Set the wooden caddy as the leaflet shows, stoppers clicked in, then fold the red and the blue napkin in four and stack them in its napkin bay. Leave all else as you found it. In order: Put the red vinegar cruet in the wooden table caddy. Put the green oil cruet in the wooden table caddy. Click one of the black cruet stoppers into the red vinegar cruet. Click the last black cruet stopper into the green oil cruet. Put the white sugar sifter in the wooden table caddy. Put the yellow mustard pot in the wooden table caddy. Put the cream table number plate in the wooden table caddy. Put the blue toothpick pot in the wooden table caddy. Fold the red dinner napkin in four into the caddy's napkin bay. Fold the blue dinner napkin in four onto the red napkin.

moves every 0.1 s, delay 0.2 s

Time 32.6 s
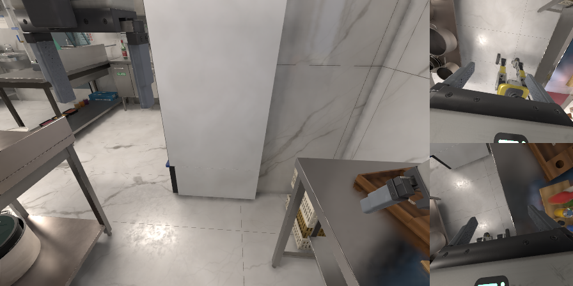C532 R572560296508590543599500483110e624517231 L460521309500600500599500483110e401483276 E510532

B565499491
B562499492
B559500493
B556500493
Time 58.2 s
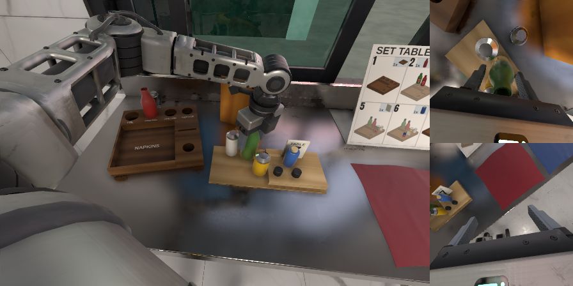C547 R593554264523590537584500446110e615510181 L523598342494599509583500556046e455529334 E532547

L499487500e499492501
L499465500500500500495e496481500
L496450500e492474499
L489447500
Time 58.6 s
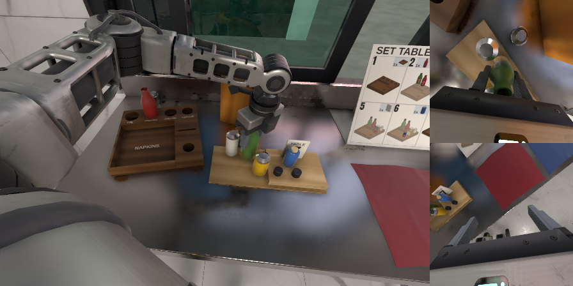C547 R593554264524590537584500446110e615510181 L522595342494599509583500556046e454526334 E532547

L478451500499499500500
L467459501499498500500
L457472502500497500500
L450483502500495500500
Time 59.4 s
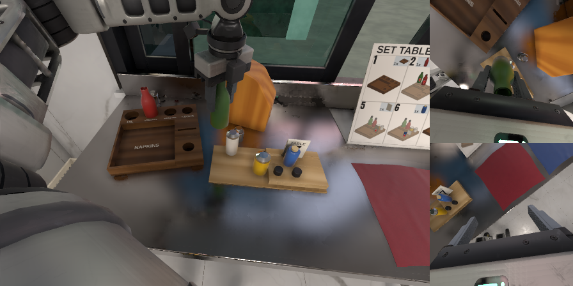C547 R593553264523590537584500447110e615510181 L494566343494599508578500562046e423516328 E532547

L447500512500496501500
L449500516499496501500
L450500520500495500500
L451500523500495500500
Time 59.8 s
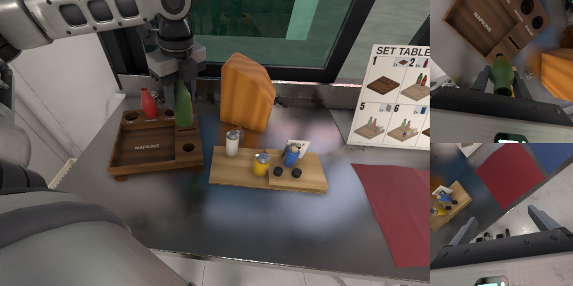C547 R593554264523590537584500446110e615510181 L471567347494600508574500567046e405521318 E532547

L453500526500496501500
L456500530500496501500
L458500533500496500500
L459500535501496500500
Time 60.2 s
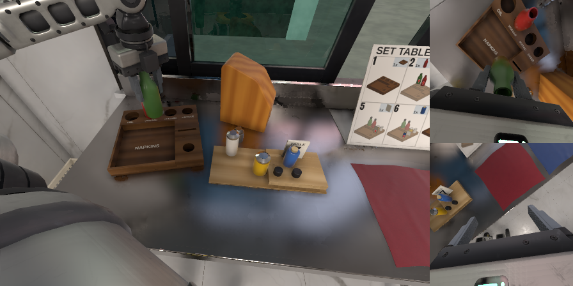C547 R593554264523590537584500446110e615510181 L450567358493600507570500572046e397524311 E532547

L460504535501495500500
L462511535501495501500e504498504
L468520530500496501500e505499504
L476529523e506500505
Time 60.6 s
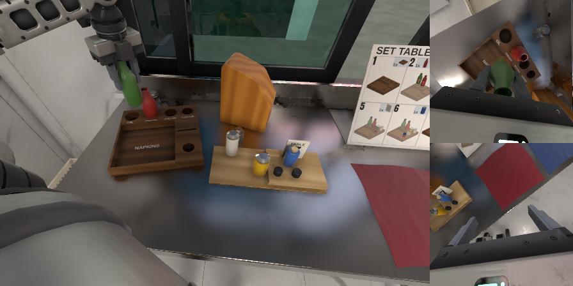C547 R593554264523590537584500446110e615510181 L434568371493600506565500576046e396525310 E532547

L485536516501499500500
L492539510
L497533504
L500516501
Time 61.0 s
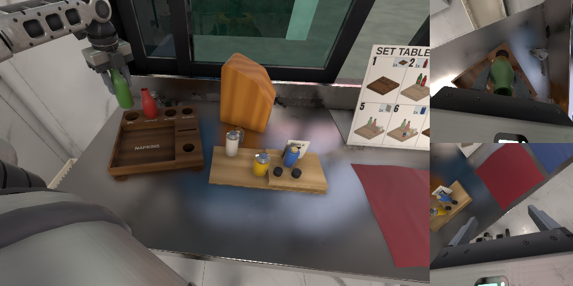C547 R593554264523590537584500446110e615510181 L422582382492600506562500578046e398526312 E532547

hold
hold
hold
hold
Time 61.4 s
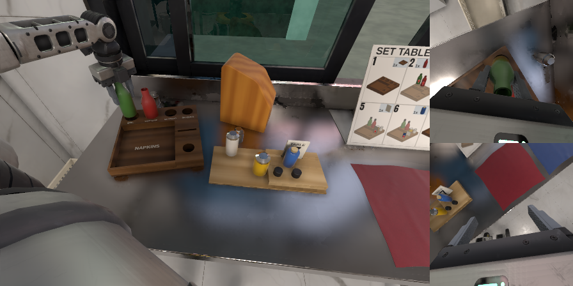C547 R593554264524590537584500446110e615510181 L422589382492600506562500578046e398527312 E532547

L501503500
L502506501
L501509501
L500512500
L500516500
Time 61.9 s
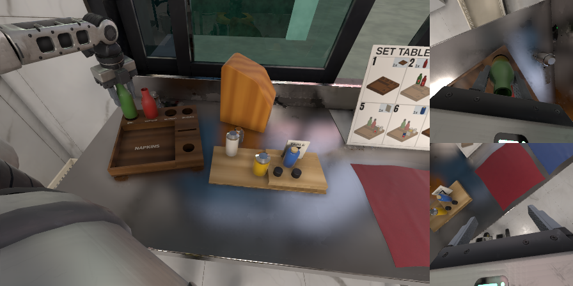C547 R593554264523590537584500446110e615510181 L422591382492600506562500578046e399527313 E532547

L500517500
L500512500
L500505499
hold
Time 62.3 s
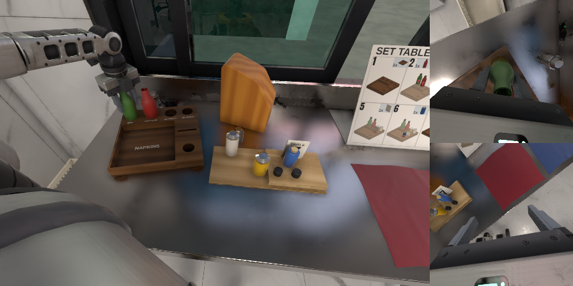C547 R593554264523590537584500446110e615510181 L422598382492600506562500578046e399528314 E532547

hold
hold
L500500500500500500515
hold
hold
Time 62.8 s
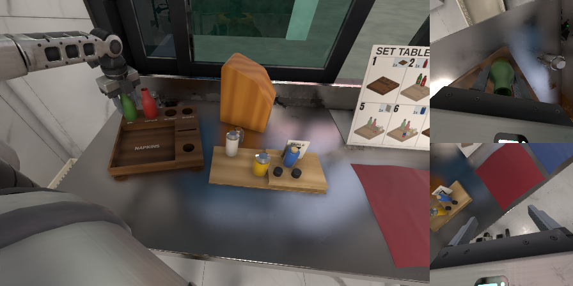C547 R593554264524590537584500446110e615510181 L422598382492600506562500578047e399528313 E532547

hold
L500487500
L500464500
L505451498
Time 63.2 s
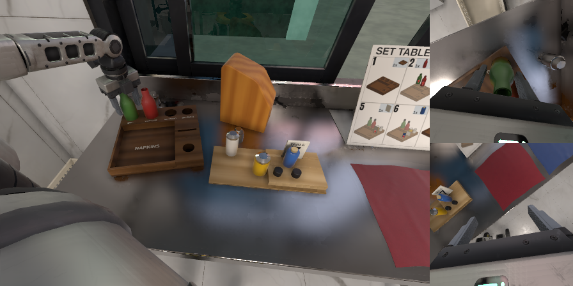C547 R593554264524590537584500446110e615510181 L422596382492600506562500578061e399528313 E532547

L514452493500501500500
L519466491500506500500
L518484491500513500500
L521497490499517500497
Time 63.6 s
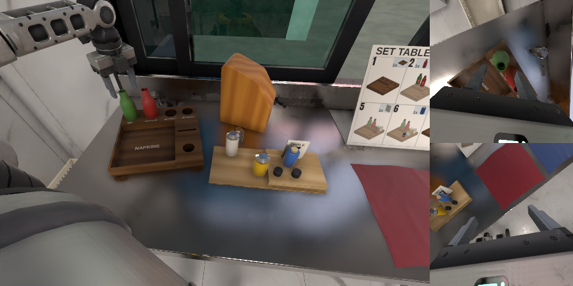C547 R593554264523590537584500446110e615510181 L427577380493599507565499576061e398526312 E532547

L528502486499519500500
L534504483500520500497
L536505483500520500500
L536505483500519500500e505497504
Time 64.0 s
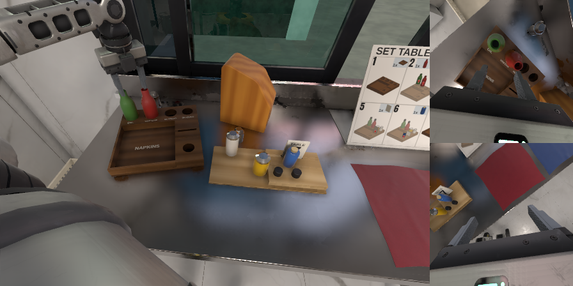C547 R593554264523590537584500446110e615510181 L438577374495599508583500555057e398526312 E532547

L536505482500519500500e507495505
L536505482500519500500
L535504482499519500500
L536504482499520499496
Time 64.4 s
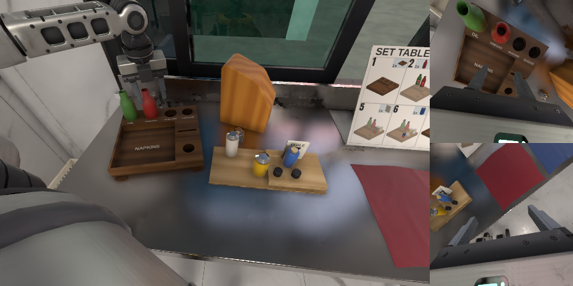C547 R593554264523590537584500446110e615510181 L454579367497599510596500529057e401524315 E532547

L536505483500520499500
L535505483500519500500
L536504482500519500500
L536504482500519500497
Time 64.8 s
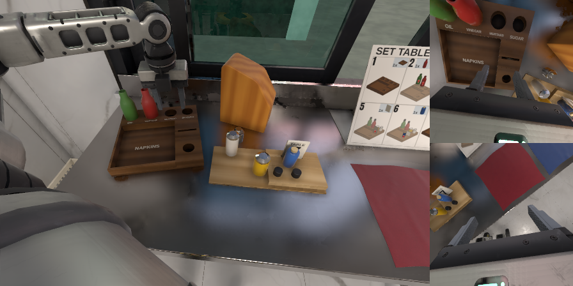C547 R593554264524590537584500446110e615510181 L470581359500599510600500500053e406524319 E532547

L535504482500519500500e521496513
L535505482500519500500e520495512
L536504482500519499500
L536504482499519499500
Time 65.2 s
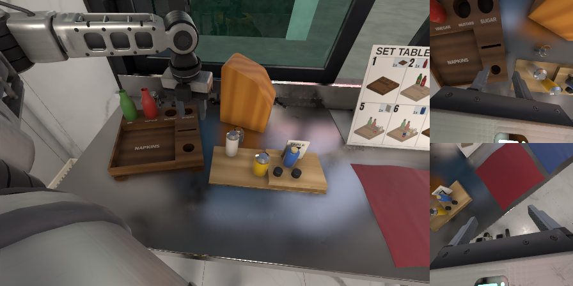C547 R593554264524590537584500446110e615510181 L485583351502599510596501471050e415523325 E532547

L536505483499520500500
L535505483500520500496
L535505482500519500500
L536504482500519500500
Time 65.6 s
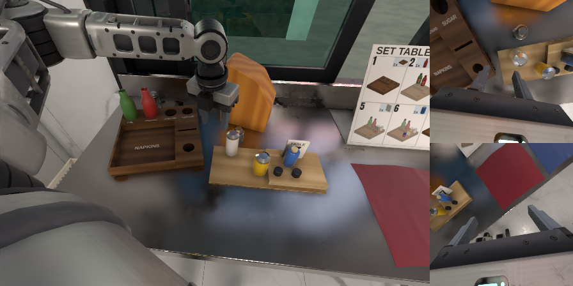C547 R593554264524590537584500446110e615510181 L501585343505600508583500444046e426523330 E532547

L536504482500519500500e533499508
L535504482500519499500e531499506
L535504482500519499500e532499504
L535504482500519500496
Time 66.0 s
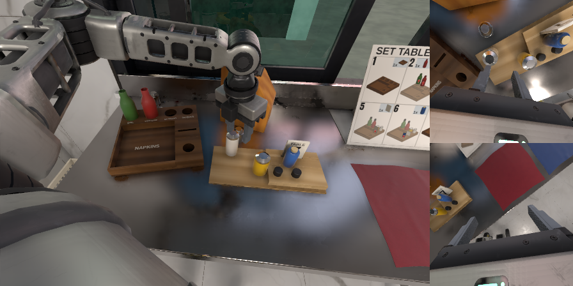C547 R593554264524590537584500446110e615510181 L516587335507600506564500423046e440523333 E532547

L535504482500519500500
L534504482500519500500
L531504484500520499500
L526509487500516499500
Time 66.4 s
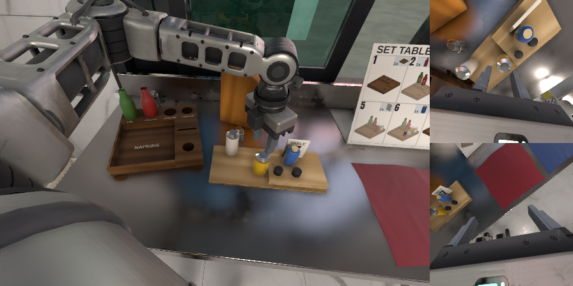C547 R593553264524590537584500446110e615510181 L531588327509600504539500408042e456523334 E532547

L520519490500510500500
L513519493500505500500
L506510497
hold
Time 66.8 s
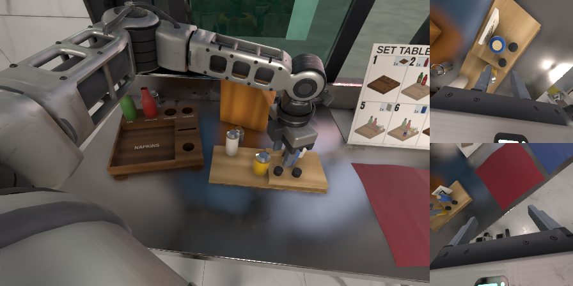C547 R593553264524590537584500446110e615510181 L540594322509600502522500402042e465527333 E532547

L500500500
hold
L500510500
L500528500e503510499
L500534501
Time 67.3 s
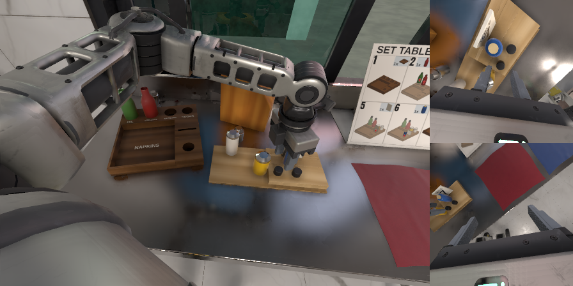C547 R593553264523590537584500446110e615510181 L541595322510599502522500402042e465529333 E532547

L500525501
L500514500
hold
hold
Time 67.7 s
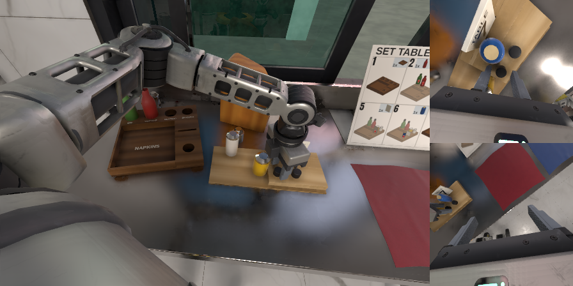C547 R593554264523590537584500446110e615510181 L541607323509600502522500402042e467534332 E532547

L500499500500500500471
hold
hold
hold
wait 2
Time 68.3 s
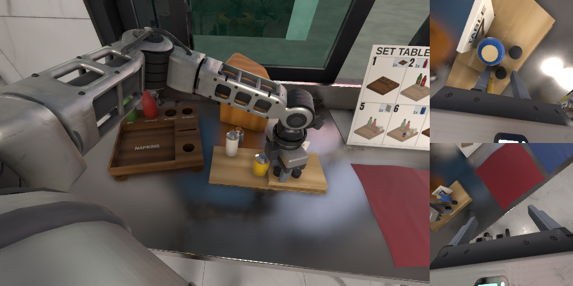C547 R593554264523590537584500446110e615510181 L541608322510600502522500402042e467534332 E532547

hold
hold
L500497501
L499478501
L496458503
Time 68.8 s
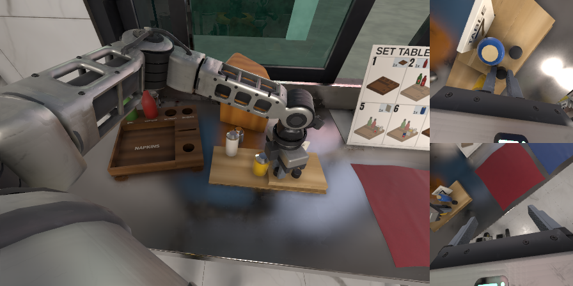C547 R593554264523590537584500446110e615510181 L541608323510600502522500402022e467534332 E532547

L488451507
L479455512e476475503
L470465518500497500500
L462475523500494500500
